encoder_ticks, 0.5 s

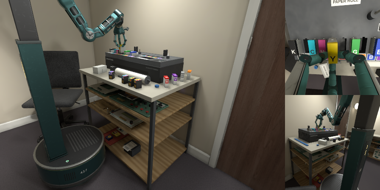R joints 10 22 107 46 -102 125, 520 22 1002, 13 10 -99, -42 -89 -15, 21, tips 0 -19 152, 18 10 152, -15 8 152. Torso joints 754. Base. Camera -183 -1149 1107, 58 71 -38, 78 -63 2
2157,2294,3264,2573,888,3475,21,0,-19,152,18,10,152,-15,8,152,754,0,0,2048

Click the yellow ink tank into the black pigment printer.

2159,2294,3252,2574,887,3469,6,0,-2,143,-5,-1,138,0,4,145,754,0,0,2048
